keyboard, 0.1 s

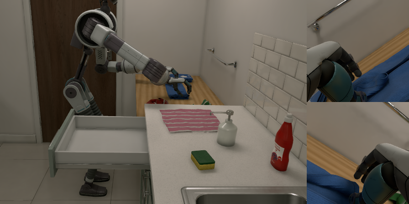R 274 657 2116, 50 87 2, 87 -50 3, 36, tips 21 30 153, 30 86 155, 6 87 154. L 199 645 2411, 50 86 -7, -85 51 11, 37, tips 21 -29 153, 30 -87 155, 6 -87 154. Base. Camera 1503, 2 33 94, 100 -5 0

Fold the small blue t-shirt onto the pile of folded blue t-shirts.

R> z3 L> z2
